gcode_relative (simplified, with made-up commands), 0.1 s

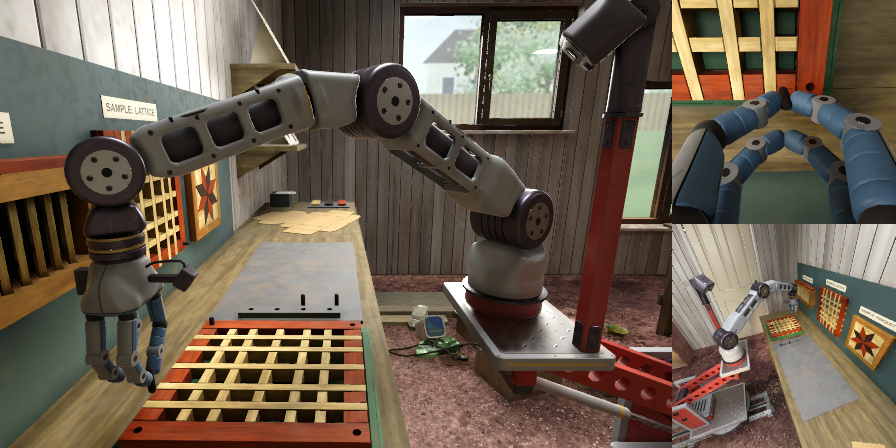R 917 378 956, 0 0 -100, 0 100 0, 4, tips 19 -8 147, 18 12 147, -18 6 145, -18 -6 145. Camera 657 808 1245, 1 -97 -23, -100 -1 0

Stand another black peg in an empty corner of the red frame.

G91 G1 X1.1 Y7.2 Z-5.2 A0.0 B0.0 C0.0 S0.0
